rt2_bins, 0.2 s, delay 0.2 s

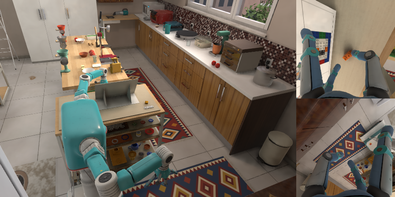R 358 -514 230, 1 0 -100, -7 100 0, 18, tips 0 -15 123, 95 0 110, 0 16 123, -96 0 108. L 293 757 67, -5 -22 -97, -82 57 -9, 42, tips 0 28 123, 92 0 112, 0 -28 123, -95 0 110. Base. Camera 23 -1069 1202, 32 76 -56, 93 -37 4

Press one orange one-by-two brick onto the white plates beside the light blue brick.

0 128 128 128 128 128 128 216 128 128 128 128 128 128 128 128 128 128 128 128 130 127 123 128 129 128 170 128 128 128 128 128 128 128 128 128 128 128 128 128 128 128
